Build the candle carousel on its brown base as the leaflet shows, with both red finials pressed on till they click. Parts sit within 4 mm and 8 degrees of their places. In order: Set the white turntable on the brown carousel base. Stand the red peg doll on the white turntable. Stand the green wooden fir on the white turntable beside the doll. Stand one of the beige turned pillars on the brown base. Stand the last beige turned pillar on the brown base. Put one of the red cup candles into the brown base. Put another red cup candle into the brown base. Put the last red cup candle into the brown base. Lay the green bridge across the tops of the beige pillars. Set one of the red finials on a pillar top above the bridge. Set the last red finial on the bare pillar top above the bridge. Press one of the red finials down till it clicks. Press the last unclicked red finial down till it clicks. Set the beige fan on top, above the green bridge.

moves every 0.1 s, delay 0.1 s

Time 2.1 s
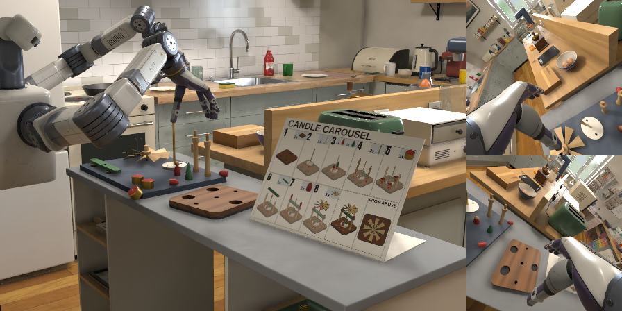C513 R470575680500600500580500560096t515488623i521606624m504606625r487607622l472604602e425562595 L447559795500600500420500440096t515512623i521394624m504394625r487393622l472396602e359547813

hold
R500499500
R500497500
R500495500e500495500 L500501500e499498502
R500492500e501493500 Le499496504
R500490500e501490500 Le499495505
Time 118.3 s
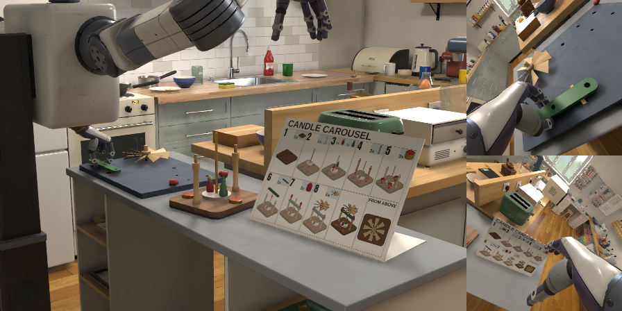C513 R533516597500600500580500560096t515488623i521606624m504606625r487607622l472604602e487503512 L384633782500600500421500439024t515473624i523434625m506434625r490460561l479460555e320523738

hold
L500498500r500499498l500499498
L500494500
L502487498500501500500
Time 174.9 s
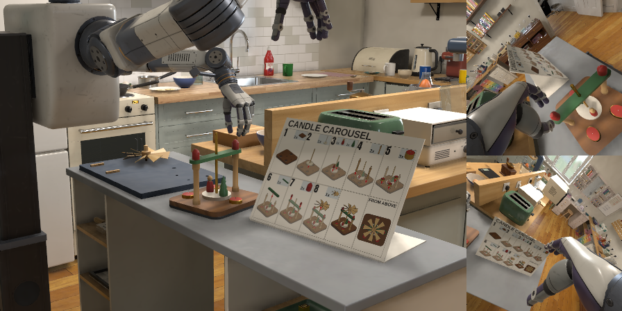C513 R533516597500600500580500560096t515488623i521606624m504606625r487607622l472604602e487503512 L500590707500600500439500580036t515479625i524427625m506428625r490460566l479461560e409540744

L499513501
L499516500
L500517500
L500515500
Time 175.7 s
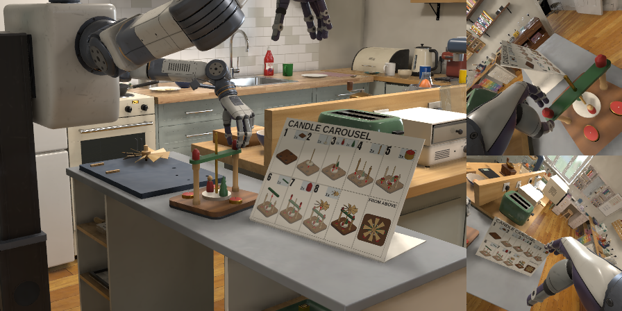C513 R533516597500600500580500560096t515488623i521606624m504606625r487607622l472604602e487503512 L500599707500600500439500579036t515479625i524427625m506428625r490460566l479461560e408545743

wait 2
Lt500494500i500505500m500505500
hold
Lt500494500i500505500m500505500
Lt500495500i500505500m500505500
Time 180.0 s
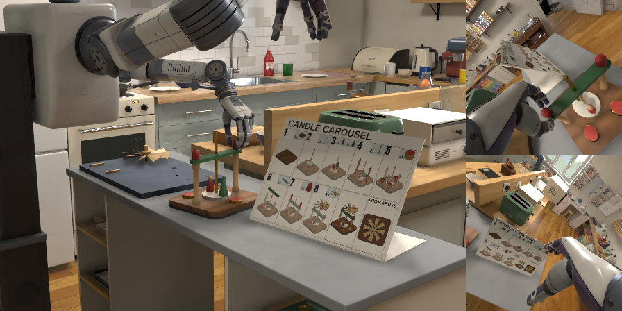C513 R533516597500600500580500560096t515488623i521606624m504606625r487607622l472604602e487503512 L500599707500600500439500579033t515478624i523429625m506429626r490460566l479461559e408545743

L499485502e499489504
L496481505500499500500
L487485515500497500500
L478493527500495500500
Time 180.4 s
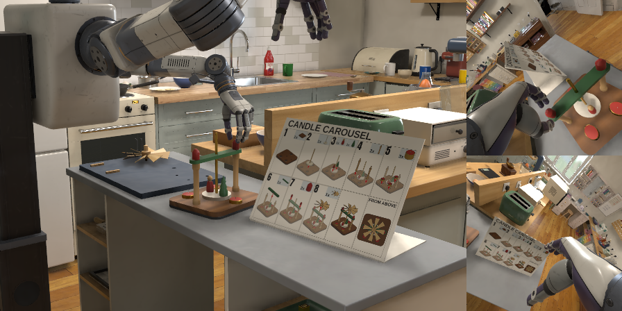C513 R533516597500600500580500560096t515488623i521606624m504606625r487607622l472604602e487503512 L499593708500600500439500579033t515478624i523429625m506429626r490460566l478461560e406541745

L470502538500493500500
L465507544500491500500
L463509547500491500500e456499512
L463509547500491501500e456496510
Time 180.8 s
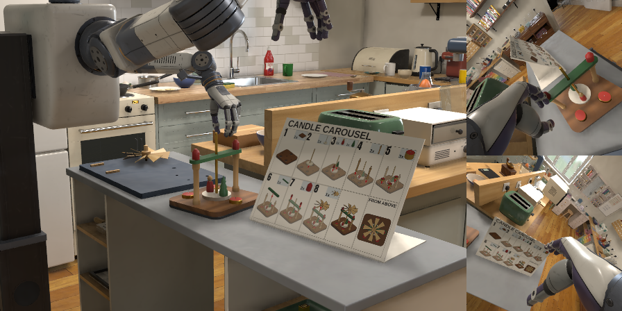C513 R533516597500600500580500560096t515488623i521606624m504606625r487607622l472604602e487503512 L489593721500600500432500573033t515478624i523429625m506429626r490460566l478461560e394542750

L463509546500491501500e458497507
L463510546500491500500e460498505
L463510547500491500500e461496503
L463510547500490500500
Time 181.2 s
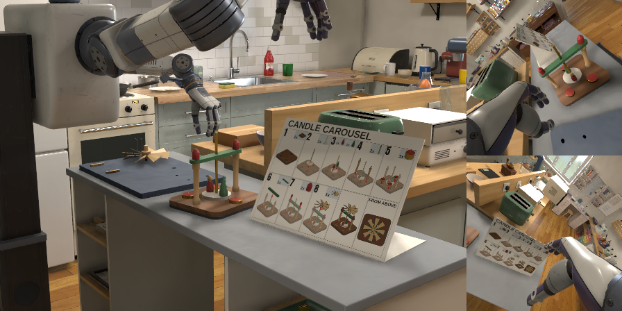C513 R533516597500600500580500560096t515488623i521606624m504606625r487607622l472604602e487503512 L472597742500600500422500563033t515478624i523429625m506429626r490460566l478461560e373540753

L463509547500490501500
L463509546500491501500
L463509546500491500500
L463510546500491500500
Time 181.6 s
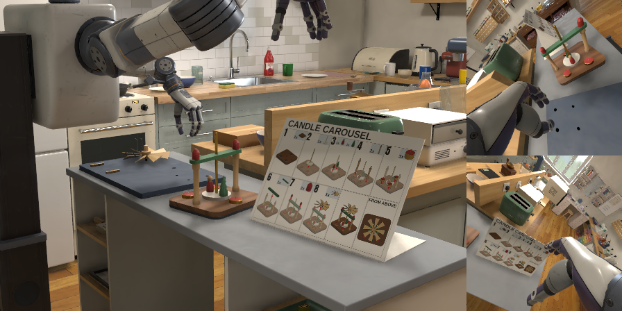C513 R533516597500600500580500560096t515488623i521606624m504606625r487607622l472604602e487503512 L457601761500600500415500552033t515478624i523429625m506429626r490460566l478461560e361540752

L463510547500491500500
L463509547500491500500e484496498
L463510547501491500500e488496499
L463509546501491501500
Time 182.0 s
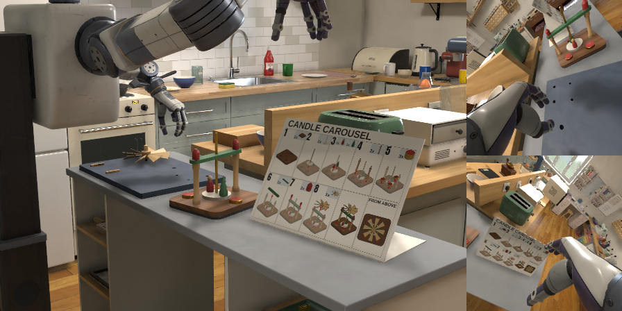C513 R533516597500600500580500560096t515488623i521606624m504606625r487607622l472604602e487503512 L443605779500600500409500541033t515478624i523429625m506429626r490460566l478461560e354539751

L462510547500490501500
L464509546500491500500
L464510546500491500500
L466511542501492500500
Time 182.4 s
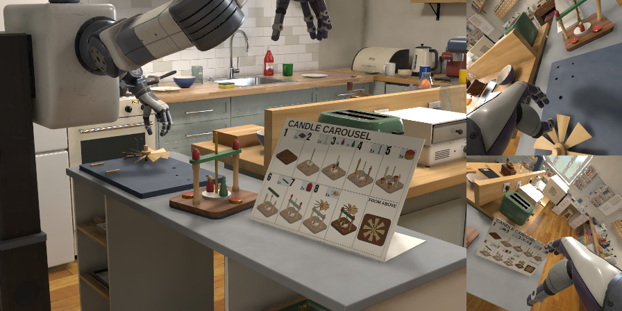C513 R533516597500600500580500560096t515488623i521606624m504606625r487607622l472604602e487503512 L428608798500600500404500529033t515478624i523429625m506429626r490460566l478461560e353540751

L477514529501494501500
L489515514
L498511504
L499505501
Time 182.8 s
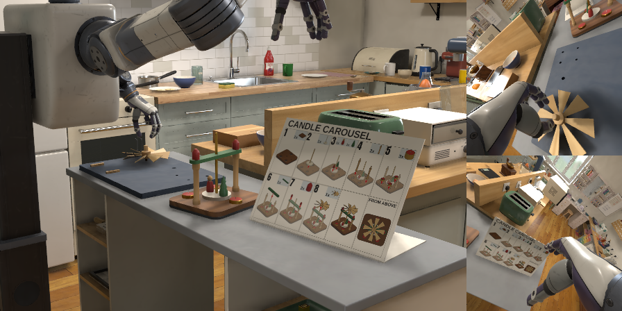C513 R532516597500600500580500560096t515488623i521606624m504606625r487607622l472604602e487503512 L420613808500600500403500523033t515478625i523429625m506429626r490460566l478461560e356543751

hold
L500500500
hold
L500501500i500499500m500499500
L500504500
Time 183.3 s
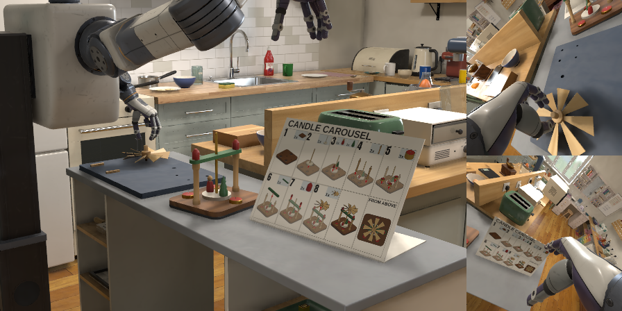C513 R532516597500600500580500560096t515488623i521606624m504606625r487607622l472604602e487503512 L419614808499600500403499523033t515478625i523429625m506429626r490460566l478461560e357543751

L500509500
L500514500
L500517500499500500500
L500516500
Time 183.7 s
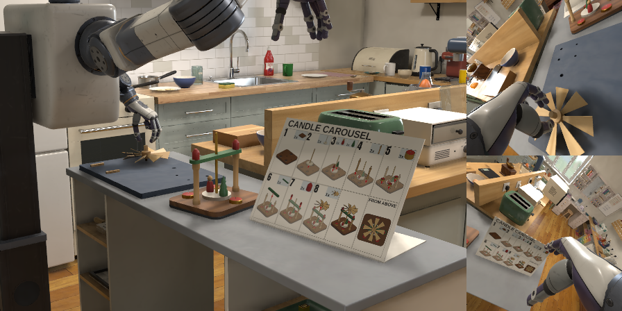C513 R533516597500600500580500560096t515488623i521606624m504606625r487607622l472604602e487503512 L419618808499600500403499523034t515478625i523428625m506428626r490460566l478461560e359546750

L500513500e507503499
L500508500
L500504500
hold
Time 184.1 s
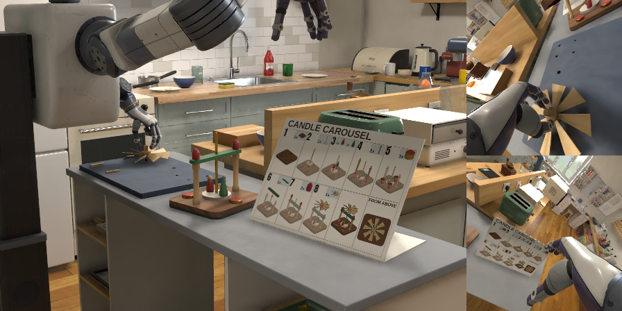C513 R533516597500600500580500560096t515488623i521606624m504606625r487607622l472604602e487503512 L419623808499600499403499523034t515478625i523428625m506428626r490460566l478461560e361547750

hold
hold
Lt500494500i500505500m500506500
hold
Li500505500m500506500
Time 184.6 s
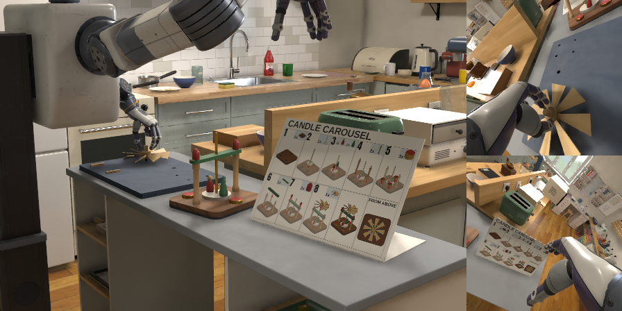C513 R533516597500600500580500560096t515488623i521606624m504606625r487607622l472604602e487503512 L419623808499600499403499523026t515473625i523432625m506433626r490460566l478461560e361547750

Lt500495500i500505500m500506500
Lt500496500i500505500m500506500
Lt500496500i500505500m500506500
Lt500495500i500505500m500506500
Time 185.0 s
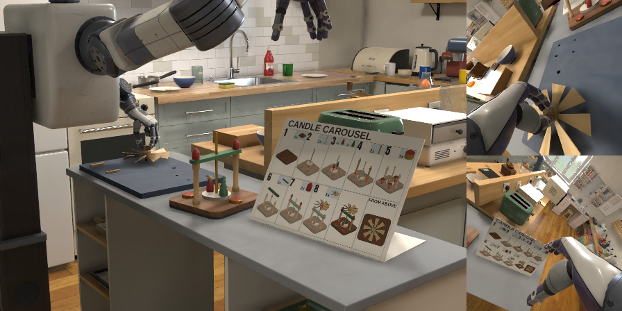C513 R533516597500600500580500560096t515488623i521606624m504606625r487607622l472604602e487503512 L419623808499600499403499523015t515468625i524438626m506440626r490460566l478461560e361547750

Lt500495500i500505500m500506500
Lt500499500i500506500m500504499
Lt500501500i500506500m500501499
Lt500497499i500501500m500503499
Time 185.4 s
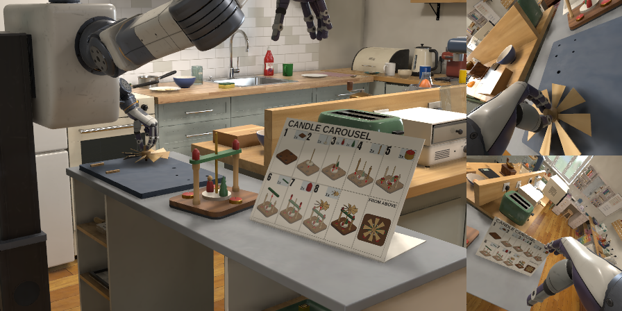C513 R533516597500600500580500560096t515488623i521606624m504606625r487607622l472604602e487503512 L419623808499600499403499523010t515468625i524444626m506443626r490460566l478461560e361547750

L500501500t501488497i499502499m500505498r500500499l501500499
Lt501483495i499504498m500507497r500500497l501500497
Li499505497
Li499506498m499508497r500500497l501500497
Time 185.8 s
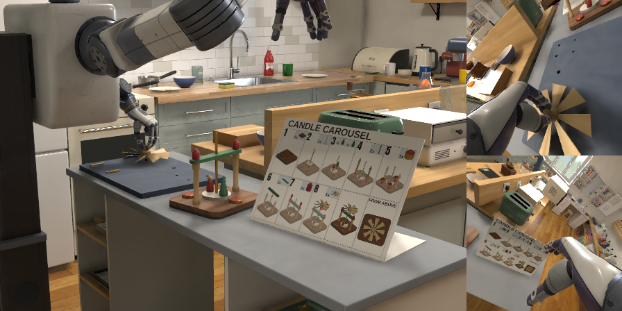C513 R533516597500600500580500560096t515488623i521606624m504606625r487607622l472604602e487503512 L419623808499600499403499523008t516466625i524443626m507443626r490460564l479461558e361547750

Li499506498r500500497l501499497
Lt501487496
Lr500500497l500500498
Lr500500497l500500498
hold
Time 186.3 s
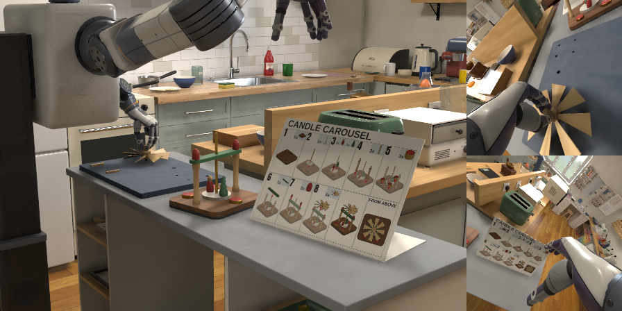C513 R533516597500600500580500560096t515488623i521606624m504606625r487607622l472604602e487503512 L419623808499600499403499523007t515466625i524444625m506444626r490460560l479461554e361547750

Lt500493498i499503499m500504498r500500499
Lt500499500i499500500m500501500r500500502l500500501
Lt500502500i500498500m500498500r500500502
Lt500504500i500496500m500496500
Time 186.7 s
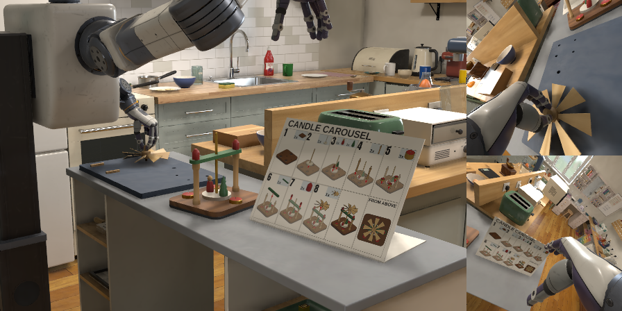C513 R533516597500600500580500560096t515488623i521606624m504606625r487607622l472604602e487503512 L419623808499600499403499523009t515467625i524443626m506443627r490460560l479460553e361547750

Lt500510499i500490499m500488499r500500502l500500502
Lt500513499i500486500m500484499l500500504
Lt500508500i500489500m500489499r500500502
Lt500503500m500496500r500500502l500500503
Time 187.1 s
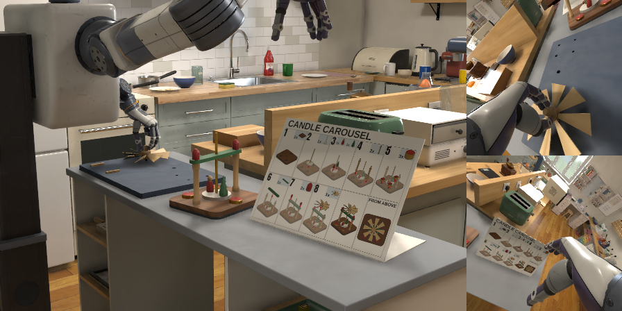C513 R533516597500600500580500560096t515488623i521606624m504606625r487607622l472604602e487503512 L419623808499600499403499523032t515477624i524431625m506430625r490460562l479461557e361547750

Lt500499500i500499500r500500502
Lr500500502
Lr500500502l500500501
hold
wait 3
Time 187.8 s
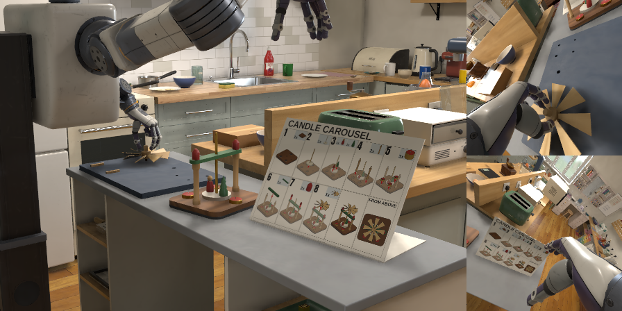C513 R533516597500600500580500560096t515488623i521606624m504606625r487607622l472604602e487503512 L419623808499600499403499523035t515478624i524429625m506428626r490460565l478461559e361547750

hold
Lt500496500i500505500m500506500
hold
Lt500496500i500505500m500506500
Lt500496500i500505500m500506500
Li500505500m500506500
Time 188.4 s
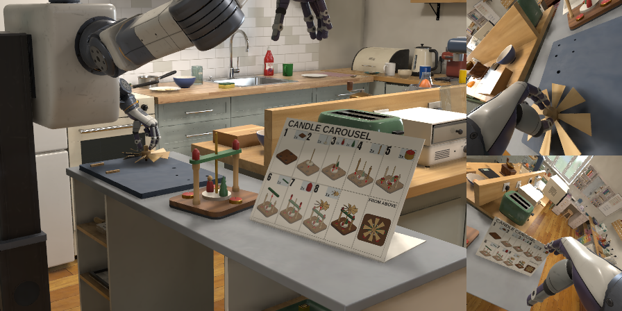C513 R533516597500600500580500560096t515488623i521606624m504606625r487607622l472604602e487503512 L419623808499600499403499523025t516474624i524434625m506435626r490460565l478461559e361547750

Lt499497500i500505500m500506499
Lt499496500i500505500m500506499
Lt500496500i500505500m500505500
Lt500496500i500506500m500504500
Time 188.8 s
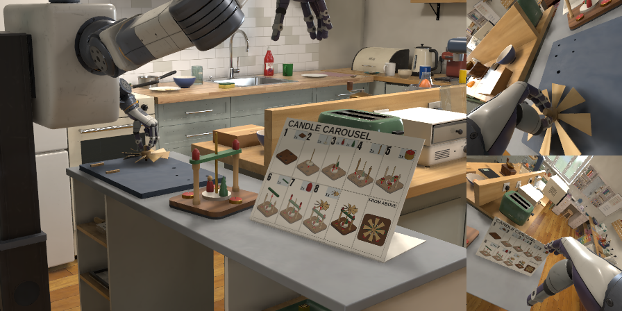C513 R533516597500600500580500560096t515488623i521606624m504606625r487607622l472604602e487503512 L419623808499600499403499523012t515469624i524441626m506443625r490460565l478461559e361547750

Lt500496500i500506500m500505500
Lt500501500m500500499
Lt501493498i499503498m500503498
Lt501486495i498504497m500505497r500499498l501500498
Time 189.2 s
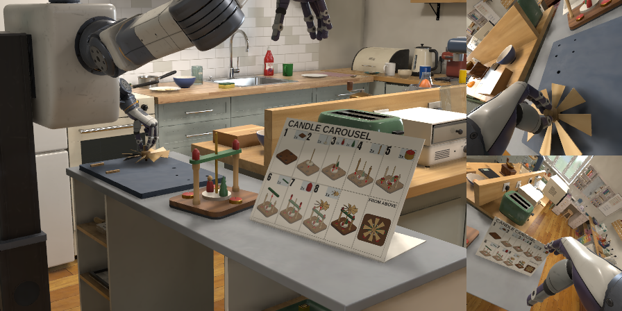C513 R533516597500600500580500560096t515488623i521606624m504606625r487607622l472604602e487503512 L419623808499600499403499523009t515469625i524445626m506445625r490460565l478461559e361547750

Lr500500497
Lt501488496i499505498l501499497
Lt501489497i499506498r500500497
L500500499i498507498r500500497l500500498
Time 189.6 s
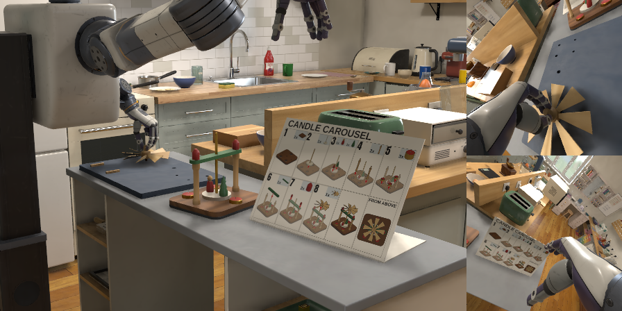C513 R533516597500600500580500560096t515488623i521606624m504606625r487607622l472604602e487503512 L419623808499600499403499523007t515466624i524444625m507445625r491460562l479460556e362547750

Lm499506497l500500498
Lt501488497r500500497l500500498
Lt501488496l500499498
L500497500i499507497m500506497r499499497l500499498
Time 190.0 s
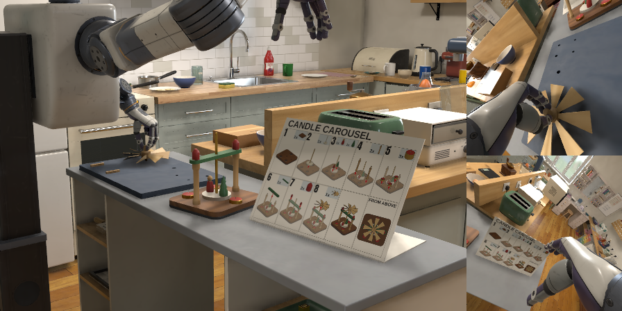C513 R533516597500600500580500560096t515488623i521606624m504606625r487607622l472604602e487503512 L419623808499600499403499523007t515466624i523443626m506445625r491460559l479460554e361547750

L500492500t501488496l500499498
L500485500
L500479499t501487496m500507497r500499499l500499498
L502476495500499500500r500498499
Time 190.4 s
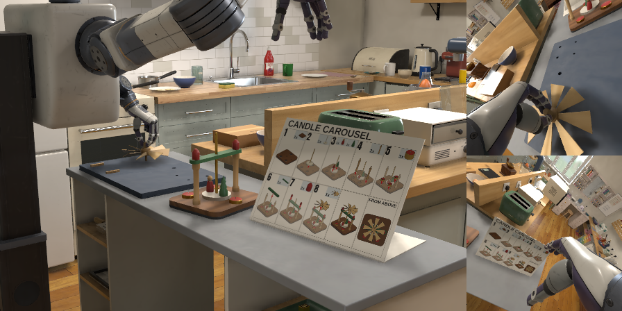C513 R533516597500600500580500560096t515488623i521606624m504606625r487607622l472604602e487503512 L419618808499600499403499523007t515466624i524444625m506445625r490459557l478458552e359545751

L506475490
L512475480t501486496i498508498
L517476470500499499500
L522477461499498499500t501486495i498508497r500499500
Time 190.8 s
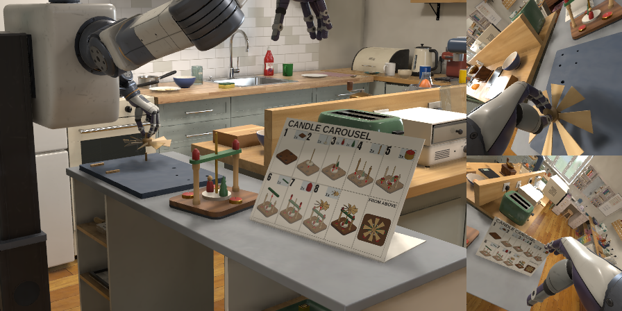C513 R533516597500600500580500560096t515488623i521606624m504606625r487607622l472604602e487503512 L424609801499600500402499522007t515466624i524444626m507445625r490458556l478458551e350539750

L525478456t501485495m499508496
L526478454499498500500i498509496e487485499
L527478453500498500500
L527478454500498499500
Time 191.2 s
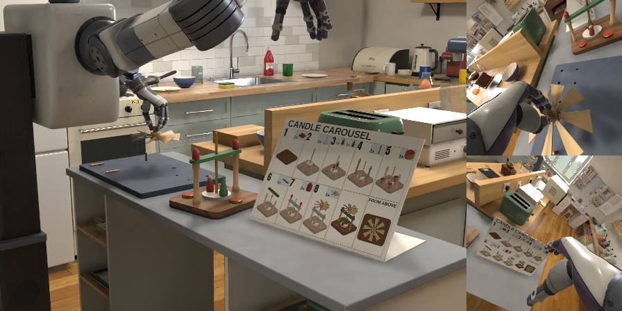C513 R532516597500600500580500560096t515488623i521606624m504606625r487607622l472604602e487503512 L432601785499600499402500519007t515466624i524444625m506445625r490457556l478458551e344535749

L527478454499498499500
L526478455499498499500
L526478455499498500500
L526478454499498500500
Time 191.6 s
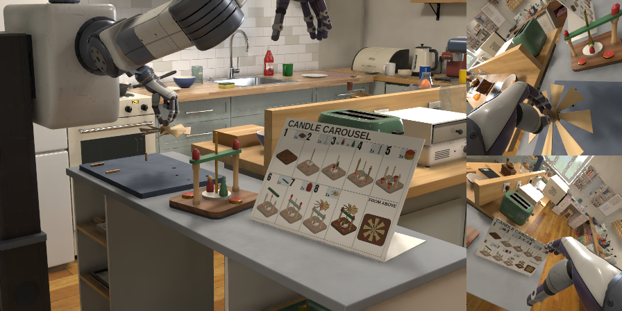C513 R533516597500600500580500560096t515488623i521606624m504606625r487607622l472604602e487503512 L444591765500600499401500516007t515466624i524444625m506445625r490457556l478458551e343532750

L527478454499498500500
L527478454499498499500
L527478454499498499500e520497506
L527478454499498499500
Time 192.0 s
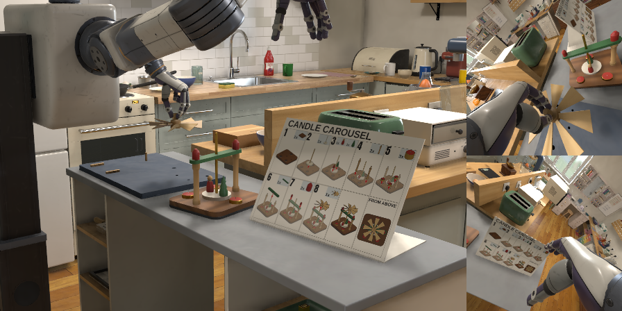C513 R533516597500600500580500560096t515488623i521606624m504606625r487607622l472604602e487503512 L455582746501600498401501513007t515466624i524444625m506445625r490457556l478458551e349532751

L526478454500498500500
L526480454500498500500
L527481454499498500500
L527485453499498500500
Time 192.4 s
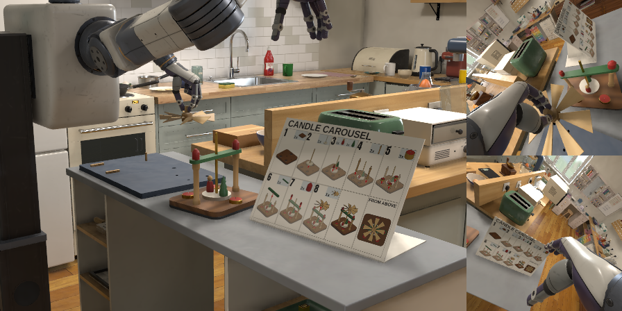C513 R533516597500600500580500560096t515488623i521606624m504606625r487607622l472604602e487503512 L466574728501600498401501510007t515466624i524444625m506445625r490457556l478458551e362532754

L528488453
L528492452500498500500e547501500
L528495451500498499500e549500497
L528498450500498499500
